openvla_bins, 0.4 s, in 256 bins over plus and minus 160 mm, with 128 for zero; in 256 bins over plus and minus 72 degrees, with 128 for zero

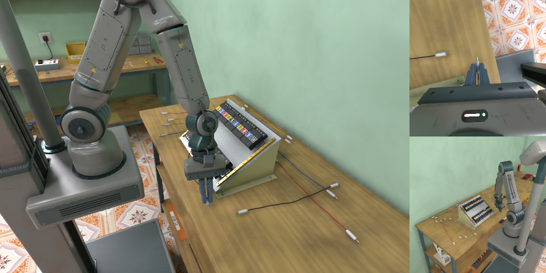R 6 178 679, 6 97 25, -97 12 -21, 8. Base. Camera 564, 1 -84 -55

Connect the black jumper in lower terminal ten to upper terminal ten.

140 80 113 146 94 116 0 128 128 128
